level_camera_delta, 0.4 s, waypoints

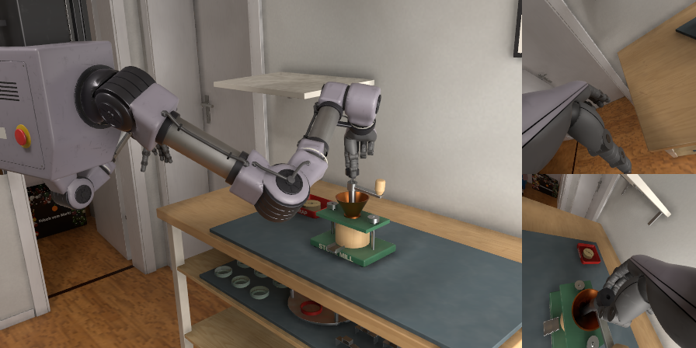R 214 406 1274, -1 100 0, 9 0 100, 27, tips 15 25 124, 22 68 126, 5 66 125, -12 43 55, -28 40 50. L -385 490 1716, 0 100 0, -57 0 -82, 96, tips 15 12 123, 26 -105 124, 5 -106 125, -16 -106 122, -40 -102 103. Base. Camera 641, -2 30 95, 100 5 0

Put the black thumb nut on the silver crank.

R500510500499499500485t502515497i500493498m500494498r500499500l500500500 L500500500 B500500500
